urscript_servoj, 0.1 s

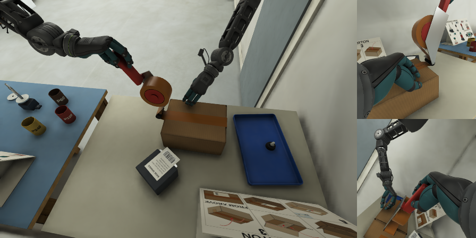R joints -36 84 -40 125 12 33 9, 155 -174 1153, 14 60 -79, 24 75 62, 15, tips 15 32 124, 23 63 126, 6 62 127, -10 43 56. L joints -36 24 -35 93 -51 11 73, 142 30 939, 0 -51 -86, -85 45 -27, 13, tips 15 -33 124, 21 -60 125, 4 -61 125, -12 -61 122. Torso joints 704. Base. Camera 636 -54 1482, -58 5 -81, 14 99 -4
servoj([-0.6222, 1.4687, -0.6929, 2.1835, 0.2054, 0.5821, 0.1648]) # right
rq_move(214) # right
set_thumb([0.015, 0.032, 0.124]) # right
set_index([0.023, 0.063, 0.126]) # right
set_middle([0.006, 0.062, 0.127]) # right
set_ring([-0.010, 0.043, 0.056]) # right
servoj([-0.6304, 0.4259, -0.6054, 1.6272, -0.8966, 0.1846, 1.2686]) # left
rq_move(221) # left
set_thumb([0.015, -0.033, 0.124]) # left
set_index([0.021, -0.060, 0.125]) # left
set_middle([0.004, -0.061, 0.125]) # left
set_ring([-0.012, -0.061, 0.122]) # left
set_torso([0.704])
set_base([0.000, 0.000, 0.0000])

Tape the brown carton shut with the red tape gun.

servoj([-0.6205, 1.3909, -0.7206, 1.9894, 0.1425, 0.8968, 0.1801]) # right
rq_move(253) # right
set_thumb([0.017, 0.069, 0.106]) # right
set_index([0.020, 0.041, 0.117]) # right
set_middle([0.005, 0.038, 0.112]) # right
set_ring([-0.010, 0.042, 0.056]) # right
servoj([-0.6278, 0.4246, -0.6062, 1.6220, -0.8957, 0.1846, 1.2702]) # left
rq_move(220) # left
set_thumb([0.015, -0.033, 0.125]) # left
